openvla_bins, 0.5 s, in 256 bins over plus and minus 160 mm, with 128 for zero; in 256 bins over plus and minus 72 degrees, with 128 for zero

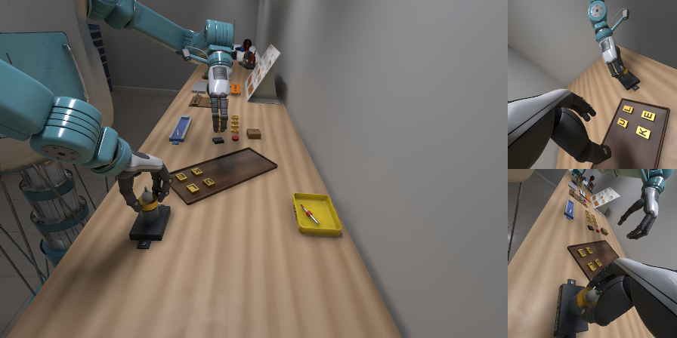R -222 64 515, -9 84 54, 51 -42 75, 31, tips 14 23 124, 21 69 126, 4 68 125. L -100 -127 658, -9 84 53, -25 -54 81, 59, tips 15 -10 124, 21 -84 126, 4 -84 125. Base. Camera 423, 9 -84 -53

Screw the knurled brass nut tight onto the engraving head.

128 128 128 127 142 137 42 128 125 129 128 130 128 128 128 128 128 128 128 128 128 128 158 128 128 128 128 128 128 128 128 128 128 128 128
